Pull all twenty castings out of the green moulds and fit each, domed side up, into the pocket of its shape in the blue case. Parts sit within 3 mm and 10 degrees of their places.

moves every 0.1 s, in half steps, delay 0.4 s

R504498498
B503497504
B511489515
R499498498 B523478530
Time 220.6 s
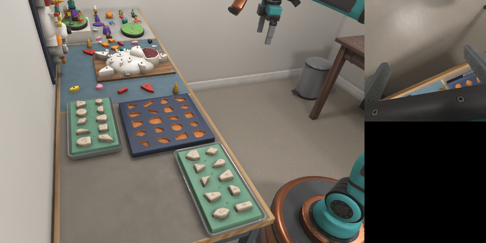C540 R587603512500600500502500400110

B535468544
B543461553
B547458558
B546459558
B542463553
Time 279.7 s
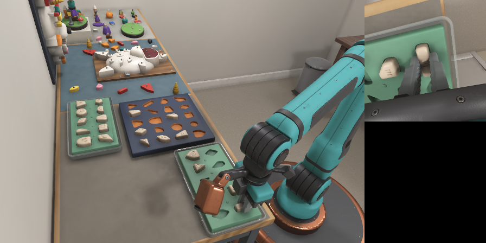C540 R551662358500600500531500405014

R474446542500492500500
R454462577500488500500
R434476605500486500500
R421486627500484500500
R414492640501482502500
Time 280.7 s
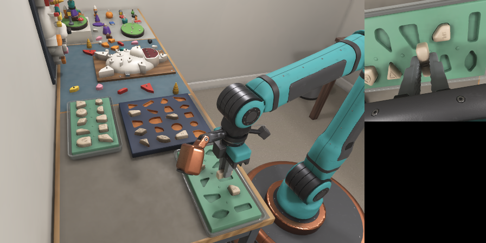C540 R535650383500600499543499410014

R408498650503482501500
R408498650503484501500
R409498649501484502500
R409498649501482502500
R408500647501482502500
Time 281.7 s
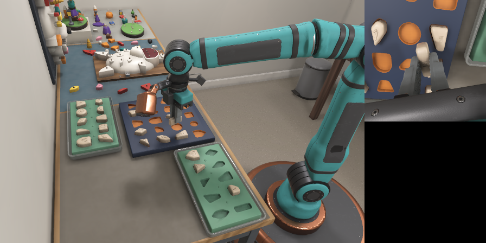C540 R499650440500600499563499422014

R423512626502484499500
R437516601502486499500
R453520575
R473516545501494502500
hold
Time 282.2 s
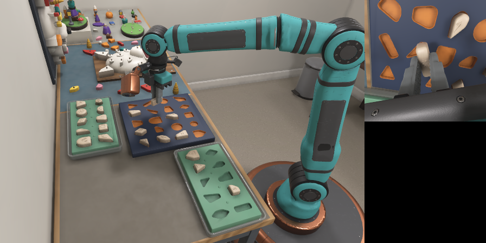C540 R482651468500600500571500430014

R497502508
hold
hold
hold
hold
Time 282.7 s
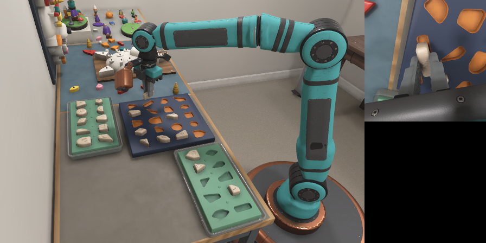C540 R476654478500600500574500433014

hold
R503496496
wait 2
R503514496500498500500
R502530495
R502544495
R503546496
R502538499
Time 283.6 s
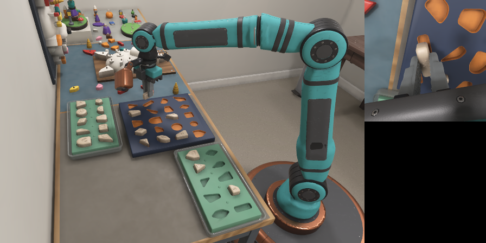C540 R475654478500600500574500433014

R504528498
R502516499
hold
hold
hold
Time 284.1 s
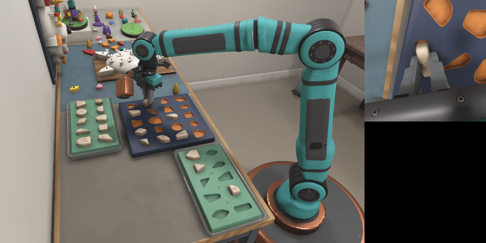C540 R475662477500600500575500434014

hold
R502498499500500500510
hold
hold
hold
R504482498
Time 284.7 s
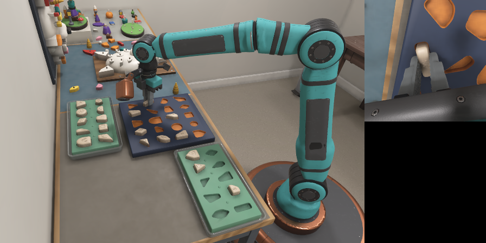C540 R475664477500600500575500434015

R504460498
R510442488500496500500
R521436471500490500500
R540448442500480500511
R562462410500472500500
R580478383500464500500
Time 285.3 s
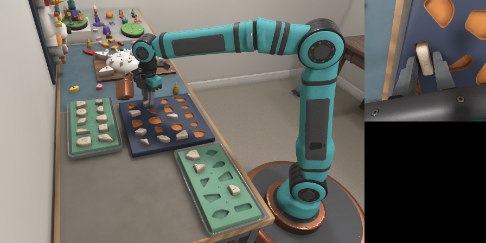C540 R475661477500600500575500434024

R593486368500462500500
R597494359500462500500
R598496357500462500500
R600498356500462500500
R601498355498460501500
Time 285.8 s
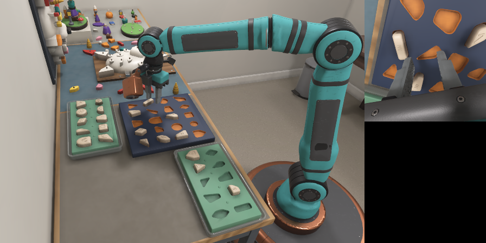C540 R485653463500600500584500446035

R601498355497460499500
R601498355497460499500
R599498354499462498500
R599498354499462498500
R601498353497462499500
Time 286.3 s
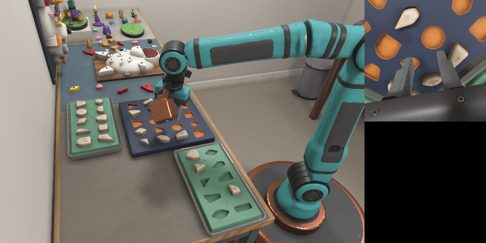C540 R503653435500600501595501470035

R601498355497460499500
R601498355497460499500
R600500356497460499500
R597500359497462499500
R591504369497464499500
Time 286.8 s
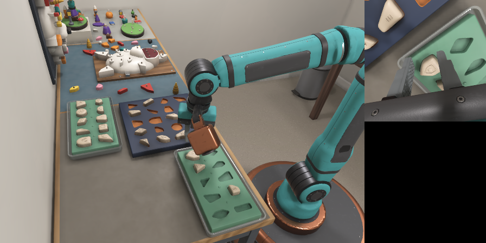C540 R522653407500600501600500496035

R579506386499468498500
R562508410497474499500
R543508438497482499500
R523506466
hold
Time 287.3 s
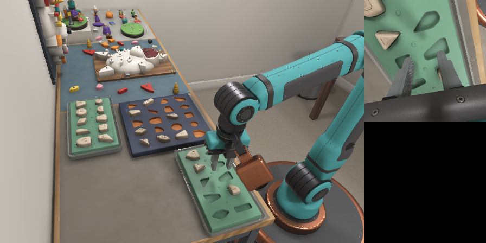C540 R541653380500600501598500522035

R503500496500498500500
R502498499
hold
hold
hold
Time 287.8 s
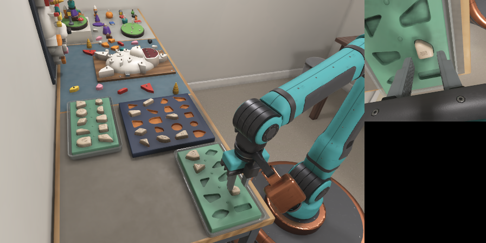C540 R547655370500600500595500532035

hold
R501498502
R500500504
hold
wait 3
R503514501
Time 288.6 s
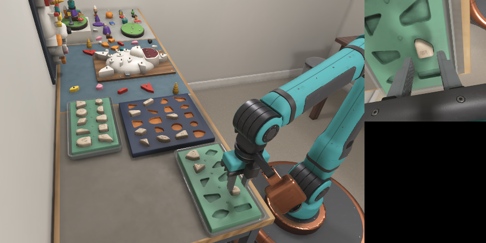C540 R547655370500600500595500532035

R503530501500502500500
R503540501
R501536502
R501524502
hold
hold
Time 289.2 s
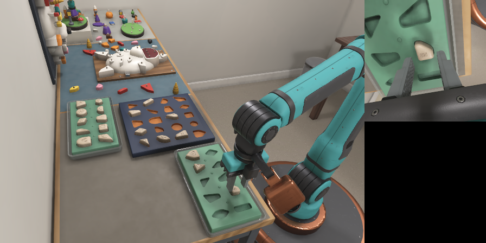C540 R547657370500600500595500532035

R503500501500500500465
R503498501
hold
hold
hold
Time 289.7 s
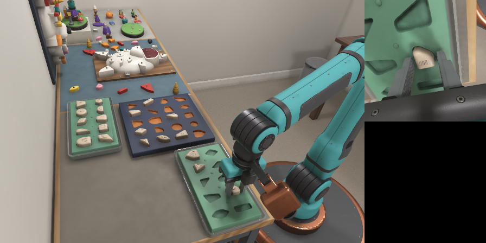C540 R547662370500600500595500531035

hold
R501490502
R501478502
R501458502
R499442503
R487440518
R468448539
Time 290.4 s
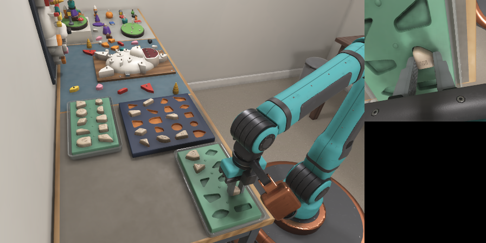C540 R547661370500600500595500531024

R440464568
R419476592500500500500
R402486612
R393494626
R387496631
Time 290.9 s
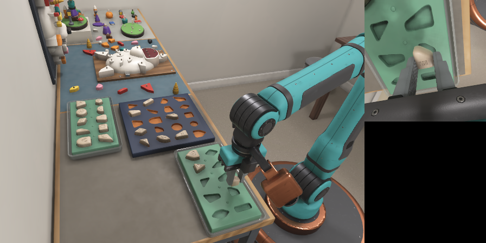C540 R543651375500600500595500531024

R386500634
R386498634
R386500634
R386500634
R388502633
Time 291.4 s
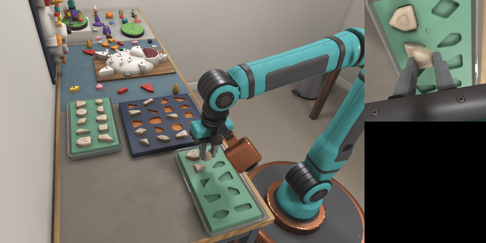C540 R523649398501600499595500531024

R393508626
R401512615
R420518594
R441520570
R465516542
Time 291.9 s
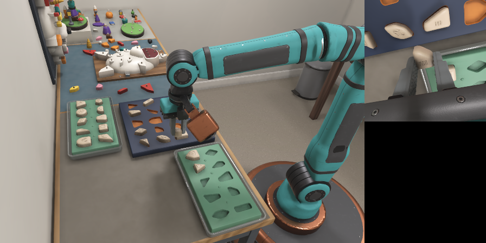C540 R501650423501600499595500531024

hold
hold
hold
hold
hold
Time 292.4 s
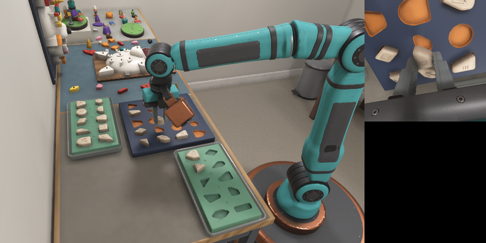C540 R489653437500600500595500531024

hold
R504498498
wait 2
R504514498
R504532498
R504546498
R504546498
R502538499
R502528499
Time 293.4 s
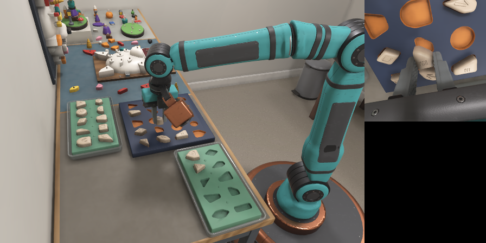C540 R489654437500600500595500531024

R502516499
hold
hold
hold
R502498499500500500510
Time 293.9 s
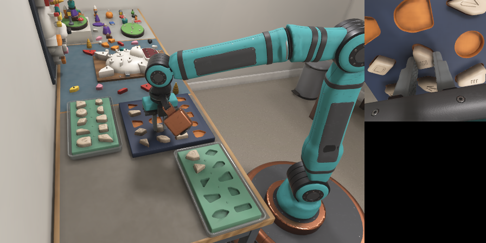C540 R489663437500600500595500531024

hold
hold
hold
R502492499
R502472499
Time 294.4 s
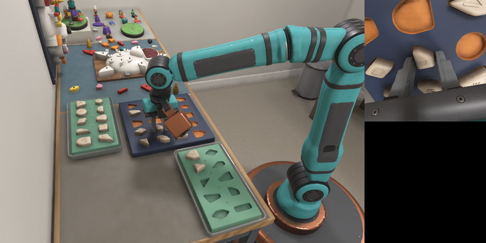C540 R489664437500600500595500531034

R504450496
R516440483
R533442463500500500517
R555456436
R575470413
R591484396
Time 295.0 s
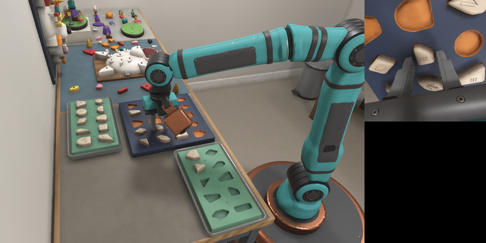C540 R490658436500600500595500531034

R600492387
R598500388
R592504398
R574508416498498501500
R556510438
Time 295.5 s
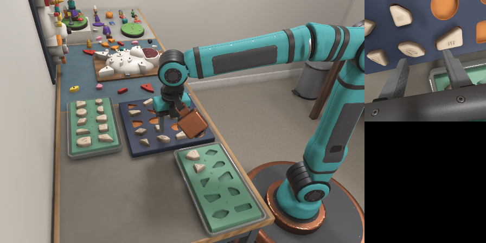C540 R503653420500600500595500531051

R535506462
hold
R508500494
hold
hold
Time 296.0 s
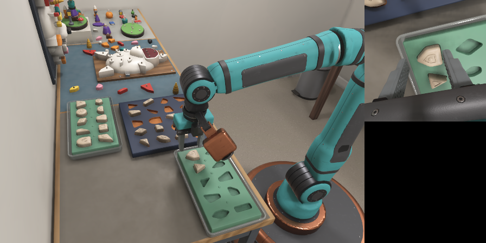C540 R517654404500600500595500532051

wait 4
R501498502
hold
hold
R501514502
R501530502
R501540502
R501538502
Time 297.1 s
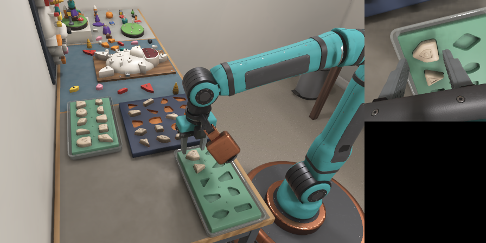C540 R517655404500600500595500532051

R503524501
hold
R502502499
R502500499500500500460
R502498499500500500460
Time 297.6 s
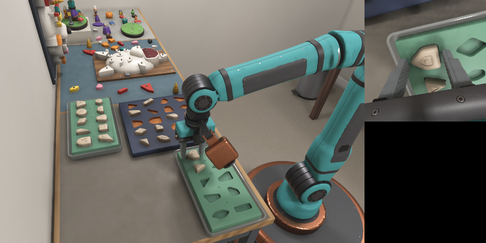C540 R517661404500600500595500532051

R502498499500500500460
R500498500500500500490
R501498502500500500490
R501498502500500500490
hold
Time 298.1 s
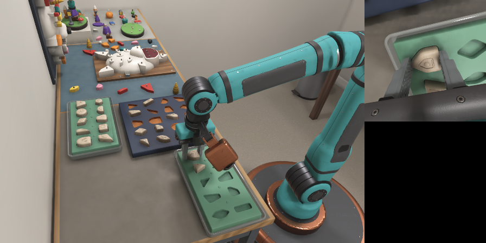C540 R517662404500600500595500532041

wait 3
R502490499
R502478499
R502458499
R503442501500504500500
R504440507500522500500
R507446514500548500500
R508462525500580500500
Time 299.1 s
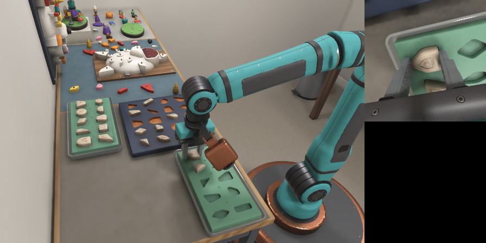C540 R517660404500600500595500532041

R512476532500606500500
R514486540500620500500
R514494545501628502500
R514496546501630502500
R514498546501630502500
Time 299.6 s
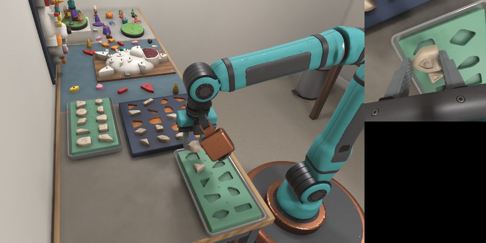C540 R518651406500600500600500506041

R515498548500630500500
R515498548500630500500
R515498548500630500500
R514498546502630499500
R514498546503630501500
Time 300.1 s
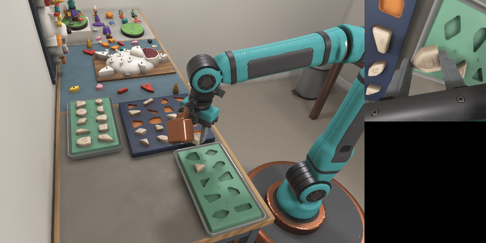C540 R520650415500600500569500428041

R514498546502630499500
R514498546503630501500
R514500546502630499500
R514506545502626499500
R514510540500620500500
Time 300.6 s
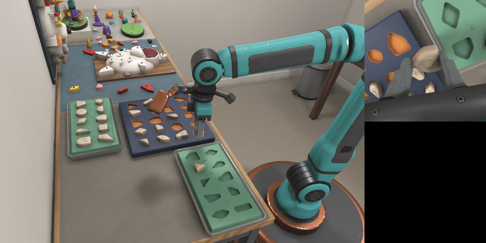C540 R523650424500600499488499401041

R512516532500600500500
R510518524502576499500
R505514515502546499500
hold
hold
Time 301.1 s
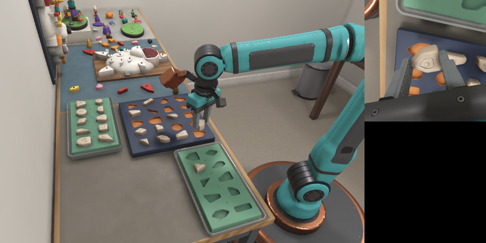C540 R525651433500600499417500444041

R503500501
hold
hold
hold
R502514499
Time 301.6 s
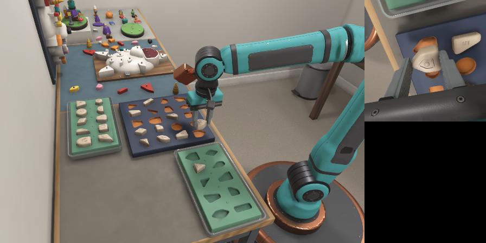C540 R526653435500600500405500468041

R502532499
R502546499
R503548501
R503538501
R503530501
hold
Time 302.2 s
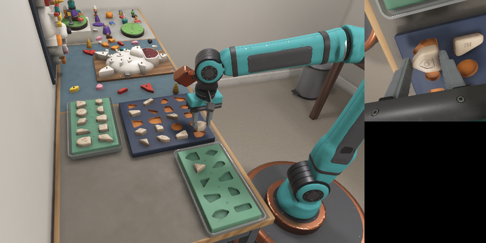C540 R526657435500600500405500468041

R502508499
hold
hold
hold
R502498499500500500510
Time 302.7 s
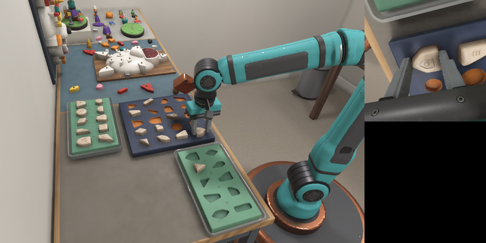C540 R526663435500600500405500468041

R502498499500500500509
hold
hold
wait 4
R503484501
R503462501
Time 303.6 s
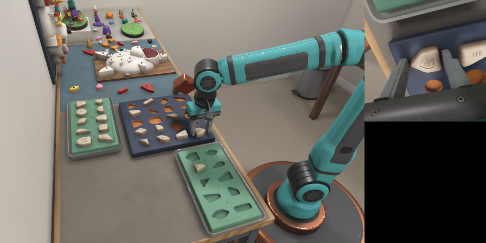C540 R526664435500600500405500468050

R501444488
R499438467
R496448435500500500494
R495464402
R494478373
R494490355
R494498351
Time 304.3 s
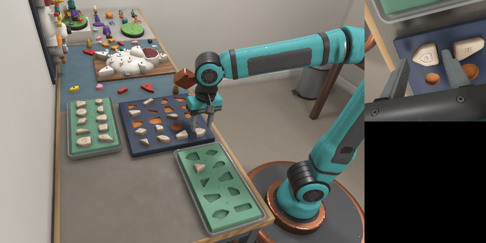C540 R526655431500600500405500468043

R494502355
R495506375
R496510399498500501500
R497510432
R499506462
